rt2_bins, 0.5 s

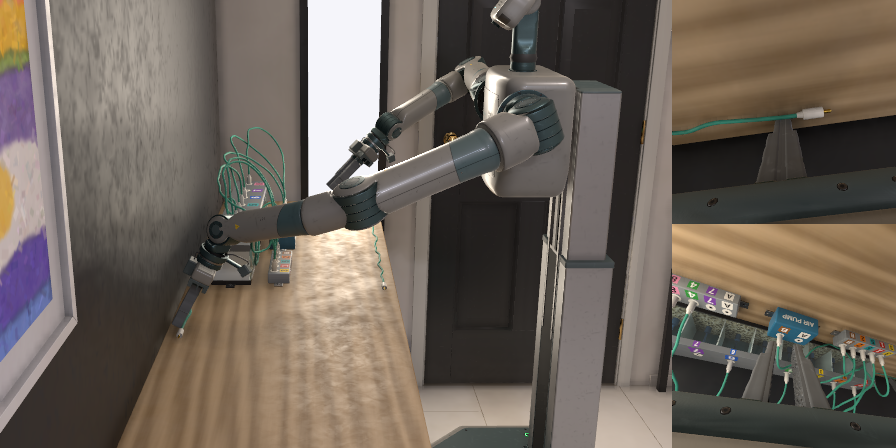R 517 -501 173, 69 18 -70, -26 97 0, 22. L 889 219 21, 47 0 -88, 0 100 0, 0. Base. Camera 536 2085 827, -1 -96 -29, -100 1 1

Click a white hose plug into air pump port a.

0 128 128 128 128 128 128 212 84 126 128 128 128 128 255 128 128 128
